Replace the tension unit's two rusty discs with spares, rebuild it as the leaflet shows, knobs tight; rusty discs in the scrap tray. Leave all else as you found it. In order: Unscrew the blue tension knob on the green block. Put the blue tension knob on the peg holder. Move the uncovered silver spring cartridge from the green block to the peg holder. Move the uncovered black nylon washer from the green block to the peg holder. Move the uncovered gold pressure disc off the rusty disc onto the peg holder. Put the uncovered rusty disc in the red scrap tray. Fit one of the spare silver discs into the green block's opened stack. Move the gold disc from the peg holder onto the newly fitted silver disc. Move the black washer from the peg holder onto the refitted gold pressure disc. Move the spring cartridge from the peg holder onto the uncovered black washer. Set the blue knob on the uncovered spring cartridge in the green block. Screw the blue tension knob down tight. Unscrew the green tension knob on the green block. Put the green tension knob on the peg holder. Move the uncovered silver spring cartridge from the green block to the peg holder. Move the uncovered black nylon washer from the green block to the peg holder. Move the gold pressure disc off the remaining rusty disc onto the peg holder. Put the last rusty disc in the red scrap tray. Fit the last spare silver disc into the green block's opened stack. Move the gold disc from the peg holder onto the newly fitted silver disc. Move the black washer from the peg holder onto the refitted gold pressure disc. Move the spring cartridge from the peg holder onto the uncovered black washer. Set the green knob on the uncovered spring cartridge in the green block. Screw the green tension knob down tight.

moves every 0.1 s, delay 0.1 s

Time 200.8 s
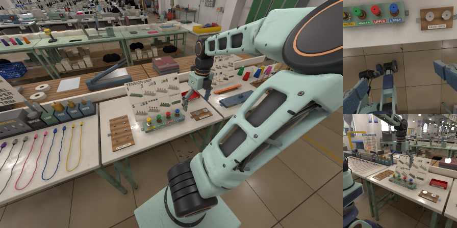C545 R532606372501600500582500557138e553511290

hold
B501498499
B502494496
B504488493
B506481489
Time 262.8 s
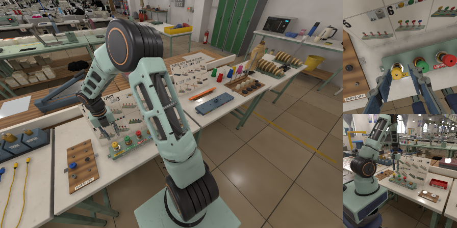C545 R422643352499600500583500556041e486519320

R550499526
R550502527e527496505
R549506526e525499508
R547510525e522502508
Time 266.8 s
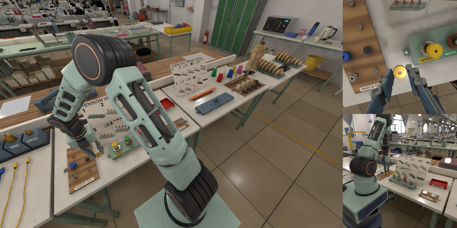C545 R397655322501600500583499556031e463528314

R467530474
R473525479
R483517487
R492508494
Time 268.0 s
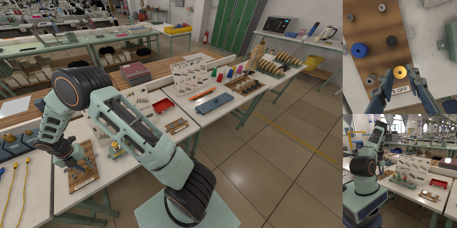C545 R385670313501600500583499556031e449540312

hold
hold
hold
R500501500500500500510
hold
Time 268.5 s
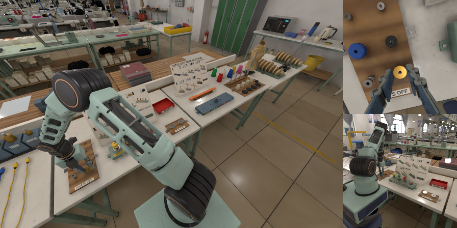C545 R385671313500600500583500556031e448540312

hold
hold
R501494501
R504484503
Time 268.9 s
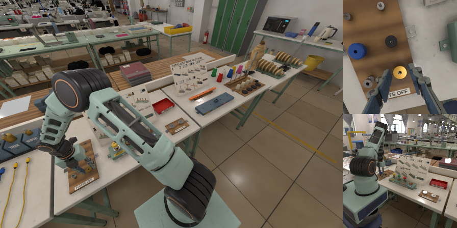C545 R385671313500600500583499556041e448541312

R512474508
R522467517
R530466523500500500510
R534468526
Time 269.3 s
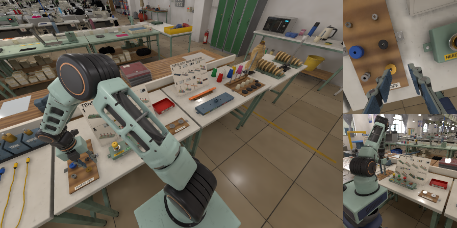C545 R393657319500600501583500556042e460529313

R537470529e538477509
R540474532
R542480533
R542486532
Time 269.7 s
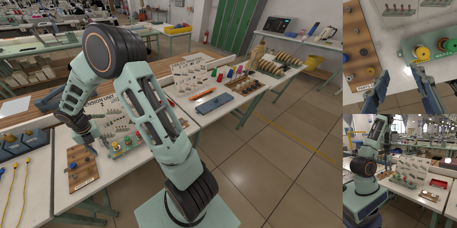C545 R410646333499600500583500556051e476519315

R543490534
R544493535
R545496535
R543499534
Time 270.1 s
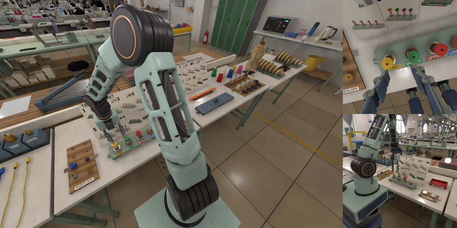C545 R430642348499600500583501556051e489515317

R543501534
R544503534e523501510
R544506534500500499500
R544511534
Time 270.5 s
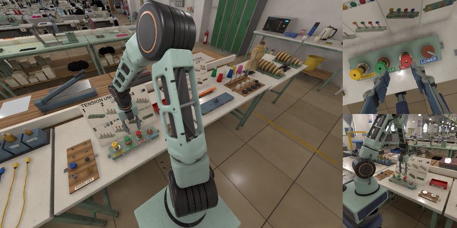C545 R446643361499600500583501556051e497515319

R538518530
R530527523
R518534515
R508538507
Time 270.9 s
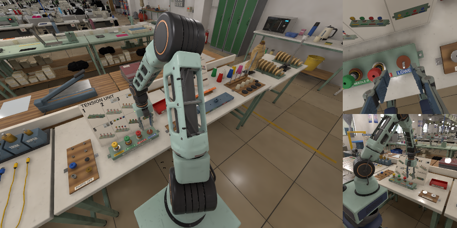C545 R462655373500600499583501556051e504521329

R502535502
R499525500
R499513500
hold
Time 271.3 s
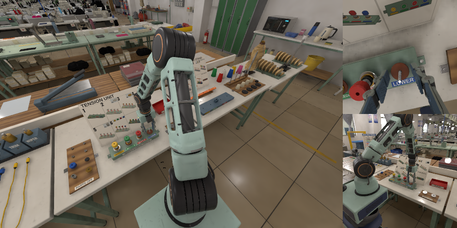C545 R462666374500600499583500556051e501527335

hold
hold
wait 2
R500501500500500500486
hold
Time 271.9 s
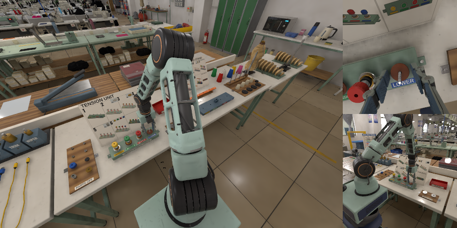C545 R462666374500600500583500556051e500527335

hold
hold
R500498500
R500488499
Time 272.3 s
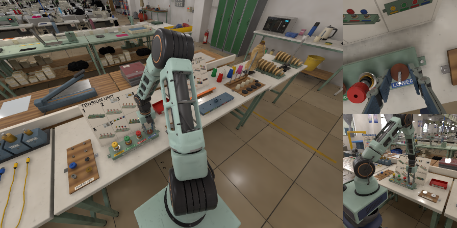C545 R462667374500600500583500556041e500527335

R500478499
R501471500500499500500e511486487
R501469500e511486486
R502473502500499500500e509488488
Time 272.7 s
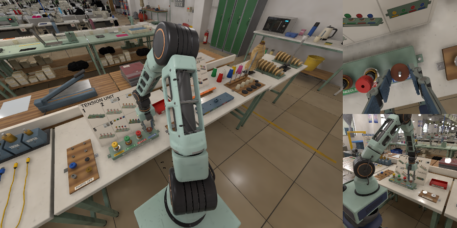C545 R463657374500600500582500557041e504521329

R504479505500498500500
R512487515
R519494526500499500500
R525500536501499501500
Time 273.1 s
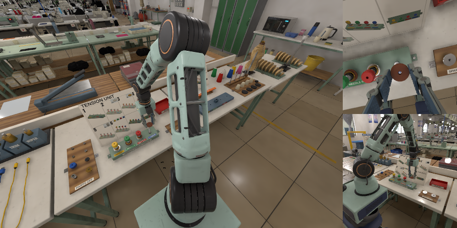C545 R465649377500600500581500558041e507519328

R527504543503499502500
R527507546504499502500
R526509549504499502500
R524511550504499502500
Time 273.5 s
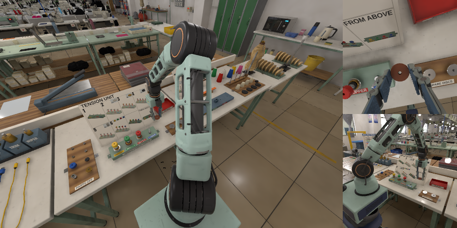C545 R477651397497600503580501560041e515527337

R521512551504499502500
R519513551505499502500e514531523
R516514552505499502500
R514515553504499502500
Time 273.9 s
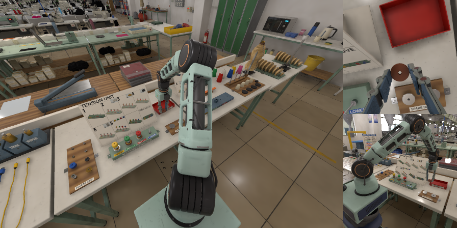C545 R486656420494599508579500561041e521541347

R510515552504499502500
R507514549504499502500
R504512542504499502500
R502509531
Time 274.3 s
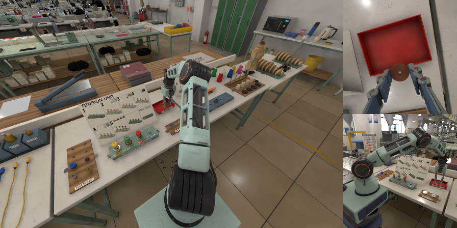C545 R491663442490599511578501562041e520561357

R501506519
R499502509
hold
R500500500501499500500
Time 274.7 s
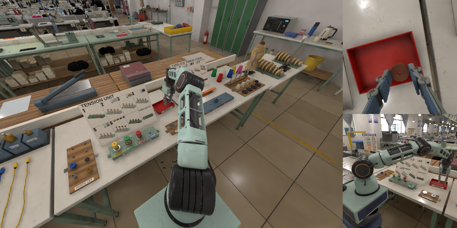C545 R491665449489599513578500563041e519567359

hold
R500499500500500500500
R499500500
R499506500
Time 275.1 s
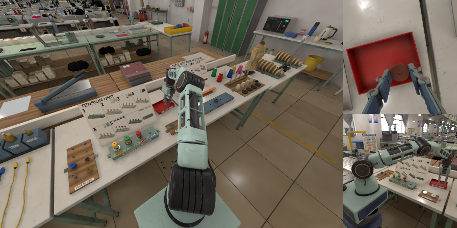C545 R491665449489598514578500563041e519567359

R500512500
R501517500
R501518500
R500515500
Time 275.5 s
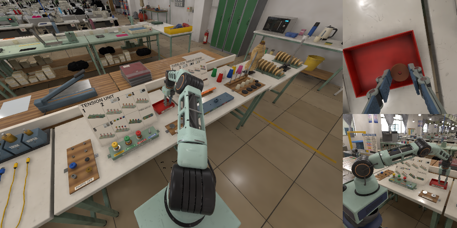C545 R492671449489599513578500563041e518571360

R500510499
R500505499
R500501500
hold
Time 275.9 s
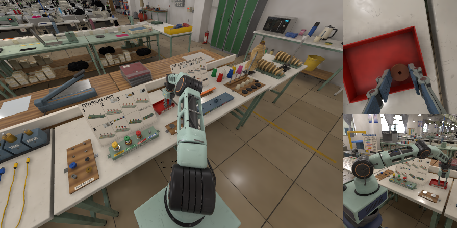C545 R491675449489598514578500563041e518572360

hold
R500500500500500500510
R500500500500500500507
hold
hold
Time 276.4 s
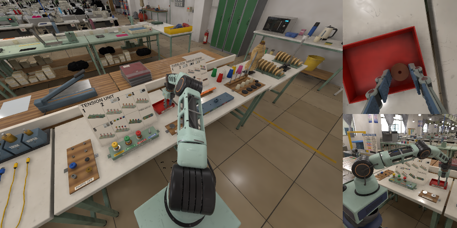C545 R491675449489598514578500563048e518572360

R500498500
R500490500
R500482500500501500500
R500479500
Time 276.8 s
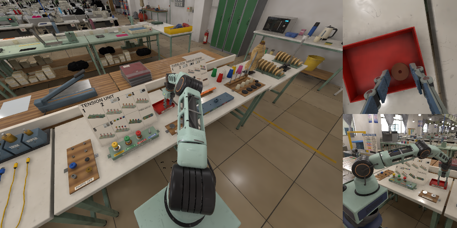C545 R491673449489598514578500563048e518571360

R500480497500501500500
R502483487499501500500
R505486474499502500500
R507490462498502499500
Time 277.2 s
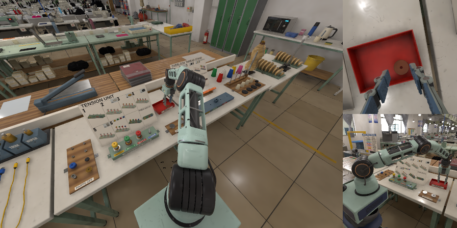C545 R492664445490599514579500561048e521558356

R508493454496501497516e512461481
R508495449495501497500
R508497448495502497500
R508500447495501497500
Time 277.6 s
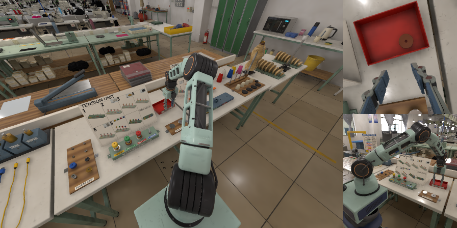C545 R495661424494599510580499559064e525541347

R509504448494501497500
R509508451494502497500
R507512456495501497500
R505518465496501498500
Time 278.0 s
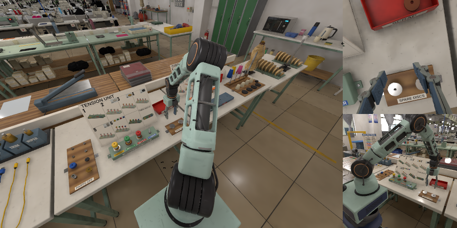C545 R499663402498600503582499557064e524532340

R504522473497501499500
R503521483498501499500
R501515491
R501509496
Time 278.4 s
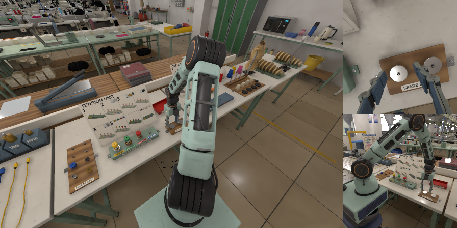C545 R501671392500600500583500556064e523533341

R500503499
hold
hold
hold
hold
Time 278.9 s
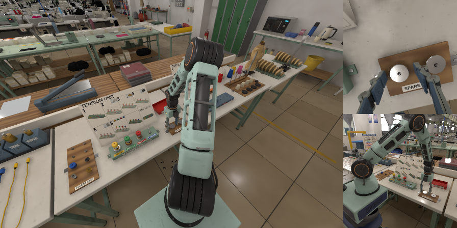C545 R501673391500600500583500556064e523533341

R500500499
R500500499500501500474
R500500499
R499500500500500500500
R500500500
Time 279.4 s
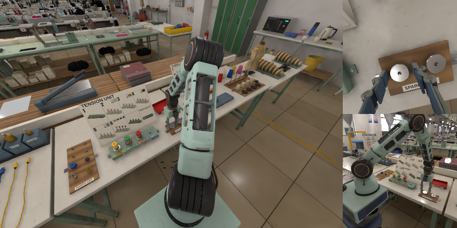C545 R501673391500600500583500556044e523533341

hold
hold
R500498500
R500489500
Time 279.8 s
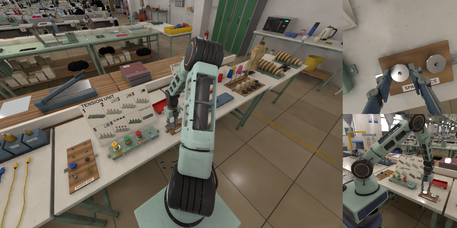C545 R501672391500600500583500556041e523533341

R498478499
R492471496
R484470493e498483483
R474471489
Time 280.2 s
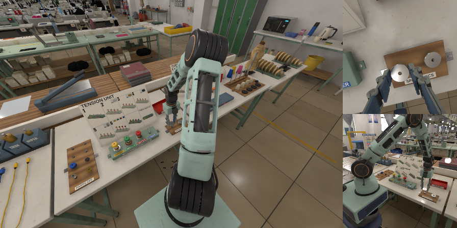C545 R497661389500600500583500556041e522526335

R468472486
R462475483
R459480482
R458486482
